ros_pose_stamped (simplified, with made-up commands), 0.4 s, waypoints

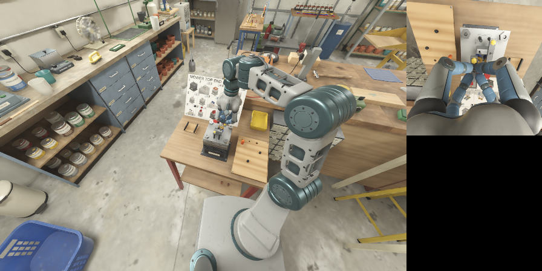R 501 139 253, 1 0 -100, 77 64 1, 14, tips 0 -17 155, 16 0 155, 0 16 155, -16 0 155. Base. Camera 13 175 748, 60 10 -80, 16 -99 0
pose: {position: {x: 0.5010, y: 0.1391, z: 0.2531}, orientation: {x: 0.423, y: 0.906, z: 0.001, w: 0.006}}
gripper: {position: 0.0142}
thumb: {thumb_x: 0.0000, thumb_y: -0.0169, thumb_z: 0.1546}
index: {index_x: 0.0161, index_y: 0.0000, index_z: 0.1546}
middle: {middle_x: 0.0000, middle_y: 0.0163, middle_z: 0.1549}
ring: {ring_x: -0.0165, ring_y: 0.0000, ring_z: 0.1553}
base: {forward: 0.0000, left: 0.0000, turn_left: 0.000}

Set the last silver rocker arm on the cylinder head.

pose: {position: {x: 0.4723, y: 0.1562, z: 0.2384}, orientation: {x: 0.451, y: 0.893, z: 0.001, w: 0.000}}
gripper: {position: 0.0000}
thumb: {thumb_x: 0.0000, thumb_y: -0.0130, thumb_z: 0.1528}
index: {index_x: 0.0083, index_y: 0.0000, index_z: 0.1508}
middle: {middle_x: 0.0000, middle_y: 0.0064, middle_z: 0.1499}
ring: {ring_x: -0.0065, ring_y: 0.0000, ring_z: 0.1504}
